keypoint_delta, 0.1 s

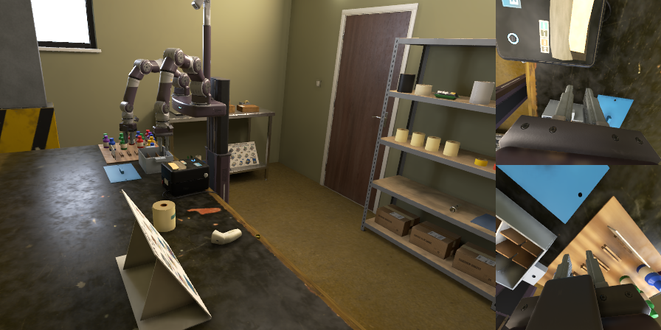R -734 610 2061, 0 100 -1, -99 0 14, 30. L -433 541 1730, 0 100 0, -88 0 -48, 22. Base. Camera 1622, 2 33 94, 100 -5 0

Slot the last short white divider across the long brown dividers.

R466500514500500510499500493 L500500500500500500500500500 B500500500
